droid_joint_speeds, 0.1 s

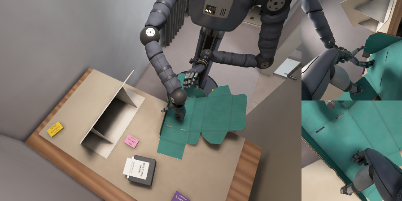R joints 75 5 -106 57 88 -67 -59, 568 -47 873, 23 -53 -81, -32 75 -58, 81, tips 15 -4 124, 21 90 126, 4 93 125, -13 91 122, -28 93 108. L joints 8 22 -79 111 -74 -73 49, 390 11 924, 81 29 -51, -57 58 -58, 87, tips 15 4 124, 21 -98 126, 4 -98 125, -12 -99 121, -28 -98 105. Torso joints 798. Base. Camera 946 64 1782, -40 -24 -89, -41 91 -7

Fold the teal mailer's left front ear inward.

[0.00, -0.01, 0.00, -0.02, 0.00, 0.00, -0.01, 0.13, 0.000, 0.000, 0.000, 0.000, 0.000, 0.000, 0.000, 0.000, 0.000, 0.000, 0.000, 0.000, 0.000, 0.000, 0.000, -0.08, -0.02, -0.06, 0.02, -0.10, -0.06, -0.01, 0.09, 0.000, 0.000, 0.000, 0.000, 0.000, 0.000, 0.000, 0.000, 0.000, 0.000, 0.000, 0.000, 0.000, 0.000, 0.000, 0.000, 0.000, 0.000, 0.00]
